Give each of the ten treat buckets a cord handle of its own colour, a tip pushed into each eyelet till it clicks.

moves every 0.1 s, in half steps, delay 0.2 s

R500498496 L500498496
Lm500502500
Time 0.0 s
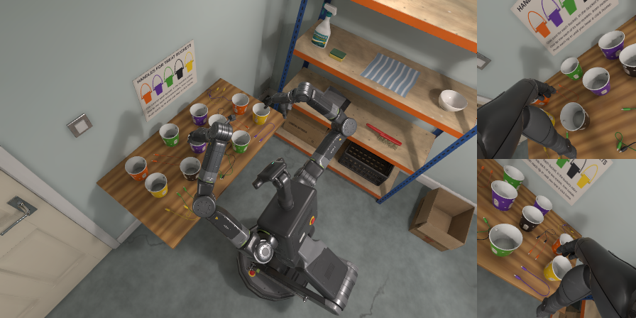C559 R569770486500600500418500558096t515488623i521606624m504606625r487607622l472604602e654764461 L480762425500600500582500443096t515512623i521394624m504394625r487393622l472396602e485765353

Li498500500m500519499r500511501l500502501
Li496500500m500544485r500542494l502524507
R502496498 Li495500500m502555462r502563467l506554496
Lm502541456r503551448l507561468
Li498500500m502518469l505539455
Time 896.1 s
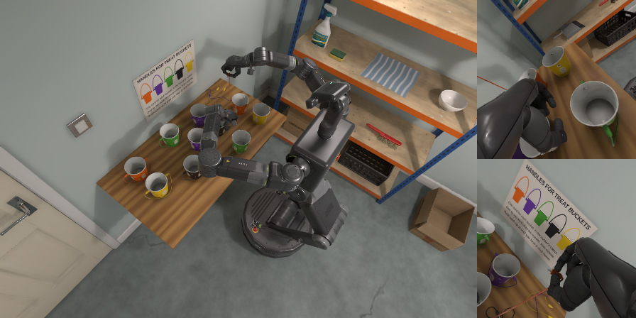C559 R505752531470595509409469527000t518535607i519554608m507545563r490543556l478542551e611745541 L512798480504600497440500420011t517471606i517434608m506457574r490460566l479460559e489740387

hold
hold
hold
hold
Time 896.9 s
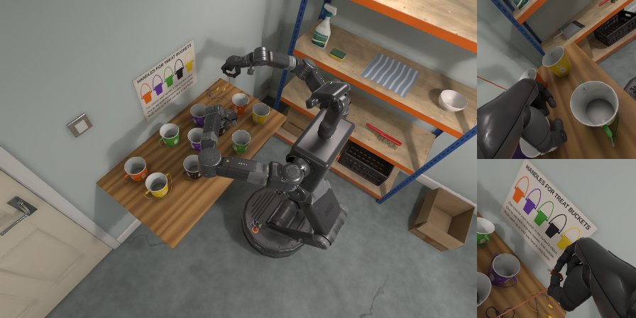C559 R505752531470595509409469527000t518535607i519554608m507545563r490543556l478542551e611745541 L512798480504600497440500420011t517471606i517434608m506457574r490460566l479460559e489740387

hold
hold
hold
hold
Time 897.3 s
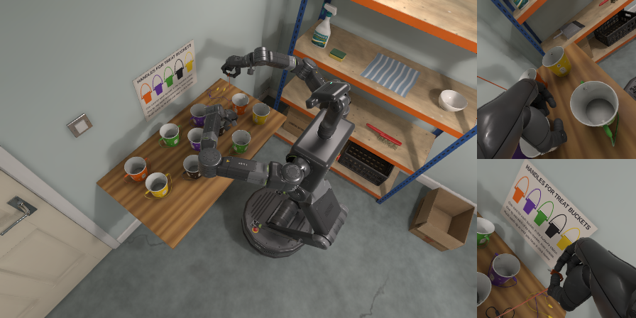C559 R505752531470595509409469527000t518535607i519554608m507545563r490543556l478542551e611745541 L512798480504600497440500420011t517471606i517434608m506457574r490460566l479460559e489740387

hold
hold
hold
hold
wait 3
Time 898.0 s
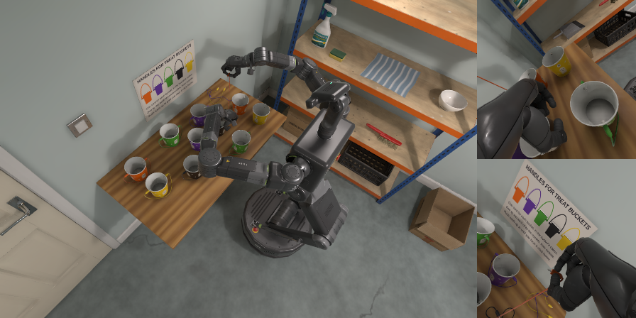C559 R505752531470595509409469527000t518535607i519554608m507545563r490543556l478542551e611745541 L512798480504600497440500420011t517471606i517434608m506457574r490460566l479460559e489740387

hold
hold
hold
hold
hold
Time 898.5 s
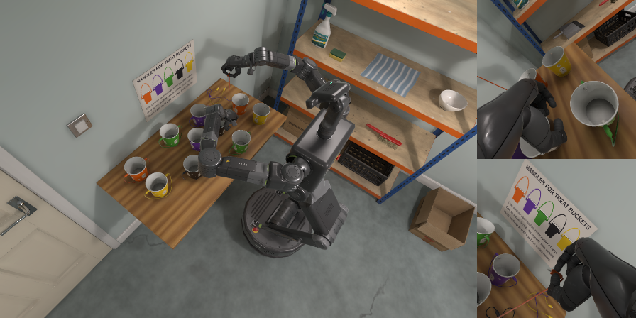C559 R505752531470595509409469527000t518535607i519554608m507545563r490543556l478542551e611745541 L512798480504600497440500420011t517471606i517434608m506457574r490460566l479460559e489740387

hold
hold
hold
hold
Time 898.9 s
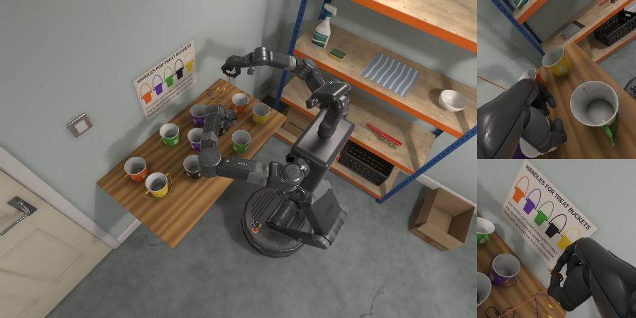C559 R505752531470595509409469527000t518535607i519554608m507545563r490543556l478542551e611745541 L512798480504600497440500420011t517471606i517434608m506457574r490460566l479460559e489740387

hold
hold
hold
hold
hold
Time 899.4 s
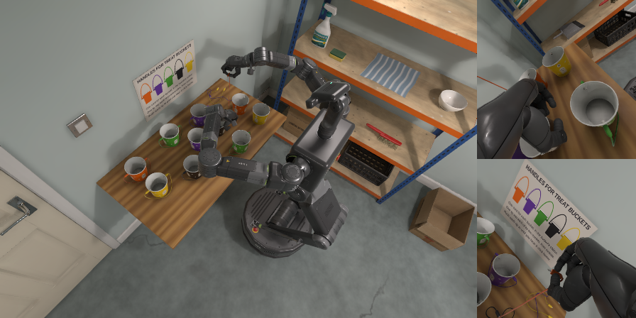C559 R505752531470595509409469527000t518535607i519554608m507545563r490543556l478542551e611745541 L512798480504600497440500420011t517471606i517434608m506457574r490460566l479460559e489740387

hold
hold
hold
hold
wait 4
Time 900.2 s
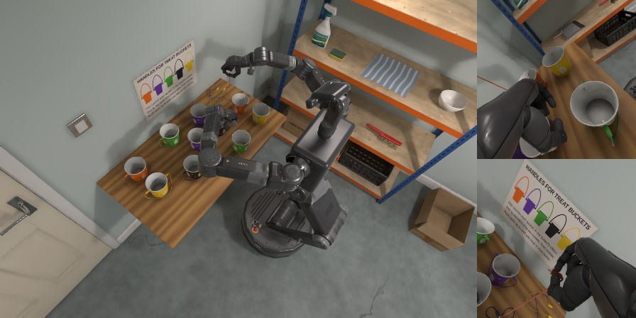C559 R505752531470595509409469527000t518535607i519554608m507545563r490543556l478542551e611745541 L512798480504600497440500420011t517471606i517434608m506457574r490460566l479460559e489740387

hold
hold
hold
hold
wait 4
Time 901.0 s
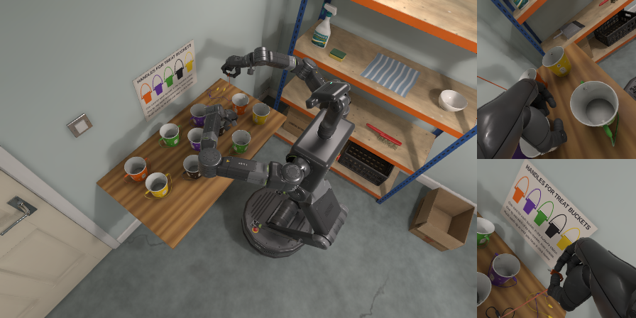C559 R505752531470595509409469527000t518535607i519554608m507545563r490543556l478542551e611745541 L512798480504600497440500420011t517471606i517434608m506457574r490460566l479460559e489740387

hold
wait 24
R502492498t501512495 L500496498502500502500t501497500i501504500
R502484498500502500500 L498492498502498506500t501498499i501502499
R502472496t501511495i503486489 L496486496504498510500t501495498i501505498m500500498r500499498l500500498
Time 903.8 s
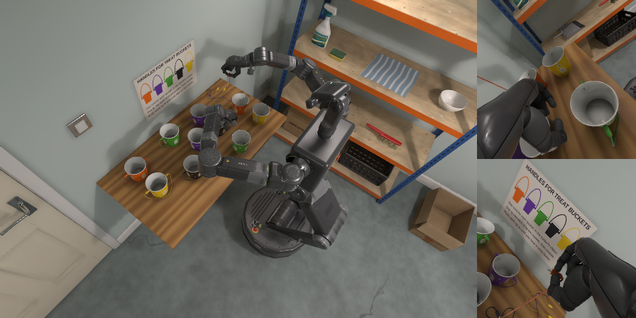C559 R505752531470595509409469527000t518535607i519554608m507545563r490543556l478542551e611745541 L512798480504600497440500420011t517471606i517434608m506457574r490460566l479460559e489740387

R502462496500502500500 L496482494506496514500t500498500i500503500m500500501r499500500l500501500
R502452498502504500500 L494478492510496518500t500498499i500504499m500499500r500500499
R502446498e486466494 L492474492512494522500t500502501i500501501m500500501r500500501l500500501
R502442498500504500500i503487490e490460494 L490472492512494524500t500501500i500502500
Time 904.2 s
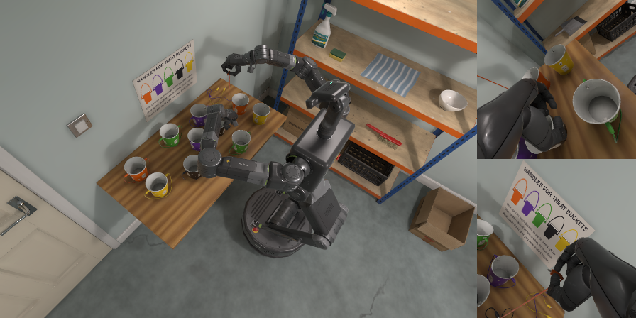C559 R505748530470595509409469528000t518535607i519554608m507545563r490543556l478542551e610743541 L511796480498600499441498419005t518467605i518438607m506457573r490460565l479461558e489738386

R502442498500504500500e486466492 L492472494510494524500t501496499i501505498m500500498r500499498l500499498
R502442498500504500500e484466490 L492474494510496524500t500499501i500499500m500500501r500500501l500500501
R500446498500504500500 L492476494510496522500r500500501l500500501
R500442498500504500500 L492474492510494522500
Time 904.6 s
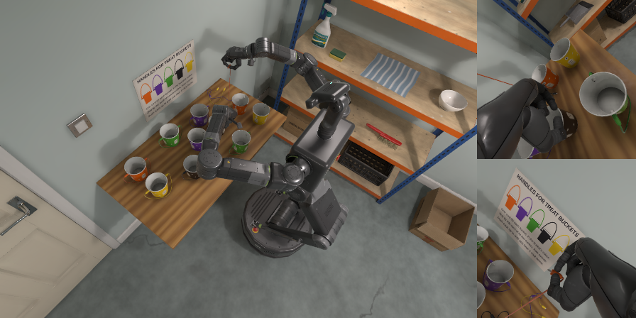C559 R505736530471595510410469531000t518535607i519554608m507545563r490543556l478542551e607735539 L508790479481598508445496417001t518466605i519442606m506457573r490459565l479460558e489730380

R502444498500504500500 L492474494512494522500
R502442496500504500500 L490474494512494524500
R502446494502504500500 L492476496510494524500e506474492
R498452490502504500500 L492478500510494524500
